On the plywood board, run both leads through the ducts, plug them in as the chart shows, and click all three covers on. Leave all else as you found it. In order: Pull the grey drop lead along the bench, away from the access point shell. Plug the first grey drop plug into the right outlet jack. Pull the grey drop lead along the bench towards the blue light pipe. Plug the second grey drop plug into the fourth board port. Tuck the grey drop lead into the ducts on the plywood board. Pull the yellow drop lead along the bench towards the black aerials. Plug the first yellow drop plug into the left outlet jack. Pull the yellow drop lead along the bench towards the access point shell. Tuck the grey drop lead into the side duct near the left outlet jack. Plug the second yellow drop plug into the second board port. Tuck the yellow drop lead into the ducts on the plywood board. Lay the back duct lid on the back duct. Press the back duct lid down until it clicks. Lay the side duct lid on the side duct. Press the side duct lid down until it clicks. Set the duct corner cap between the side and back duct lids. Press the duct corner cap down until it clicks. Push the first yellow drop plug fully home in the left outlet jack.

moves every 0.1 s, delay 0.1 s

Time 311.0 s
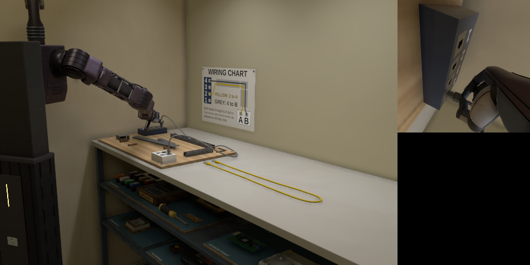C511 R453588776574540554442499581000t513534590i515549593m506537553r492536547l482535543e440546673

R501516499
hold
hold
R501518500
R501519500
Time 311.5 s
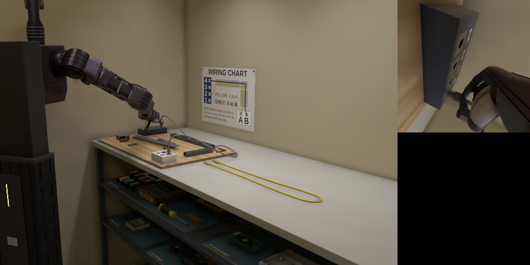C511 R453589776574540554441498581000t513535590i515550593m506537553r492536547l482535543e440546673

hold
hold
hold
hold
R500511501
R500508501
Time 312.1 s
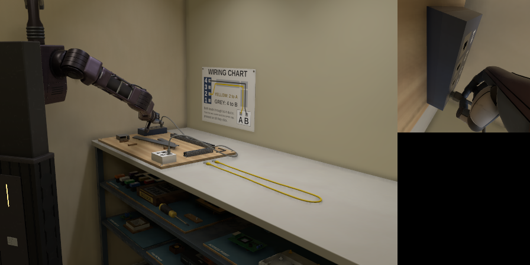C511 R453590776574540554441498581000t513535590i515550593m506537553r492536547l482535543e440547673

R499505502
R498501503
R498498503
R497495503
R497494503
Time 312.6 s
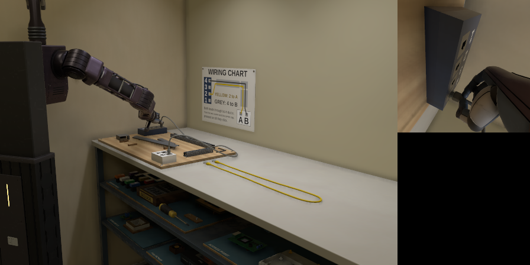C511 R453590776574541553441500581000t514535590i515549593m506537553r492536547l482535543e441545673

hold
R497495503
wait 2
R497494502
R497492501
hold
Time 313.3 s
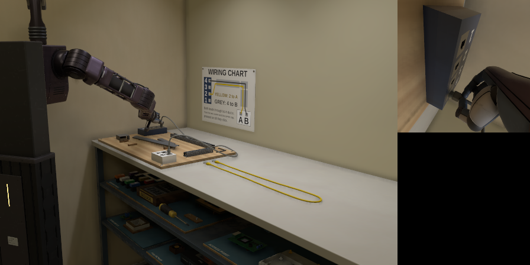C511 R453589776574541553442501581000t515535590i515549593m506537553r492536547l482535543e441545673

hold
R498498499500500500500
hold
hold
hold
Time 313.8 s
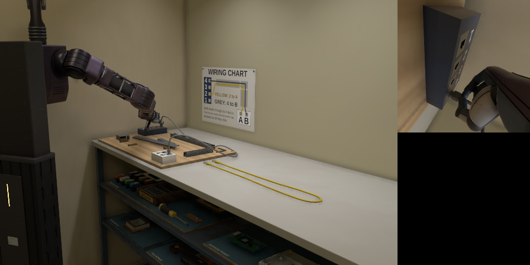C511 R453589776574542553441501581000t515535590i515549593m506537553r492536547l482535543e442545672

R498498499t505524479i508470472
Rt504519484i507473478m500500502r500499501l500499501
Rt501504496i503490492m500500505r500498503l501498504
Rt499487500i499508498m500501507r500497506l500499504
Rt498484500i498513498m500500505r500499506l501499506
Rt498482501i496515499m500500505l500499504
Rt499491501i497508500m500499503r500501503
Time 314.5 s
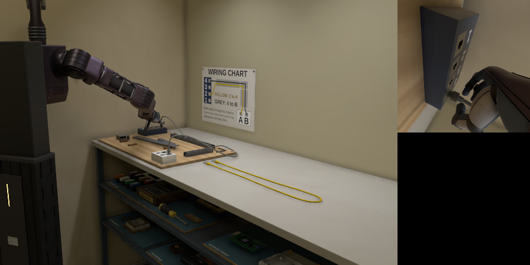C511 R453589776574541553441501581008t515526590i516554591m506538559r492534552l482534547e442545672

Rt500498500i499501500m500499503r500500502
hold
hold
hold
R484491490501500499500
R471481482
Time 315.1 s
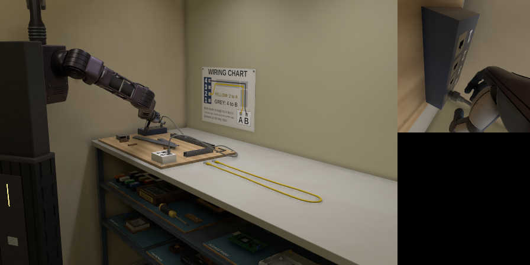C511 R452589775574541553442501581018t514518590i514561591m506536563r492534556l482533550e442544672

R474470483
R485464490
R493476496
hold
R499498500
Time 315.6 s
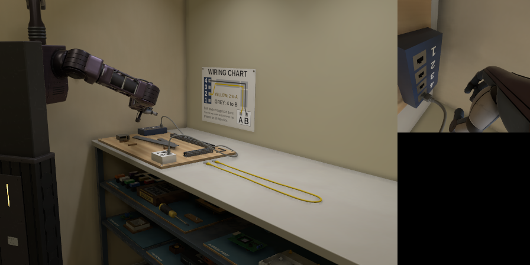C511 R444576769574541553442500581018t514518590i514561591m506536563r492534556l482533550e448539667

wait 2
Rt500499504i499503505
Rt500491511i498512512
Rt500481514i499522513
Rt500476509i500521507
Rt499481503i501515501
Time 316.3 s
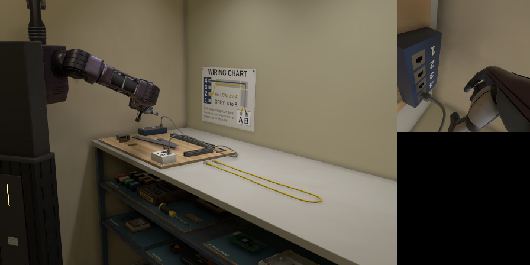C511 R444576770574541553442500581027t514513598i512569601m506536563r492534556l482533550e448539667

hold
Rt499495499
hold
hold
R503498492501505506500t500505501i500492501
R508497484502510512500t500511501i500484501
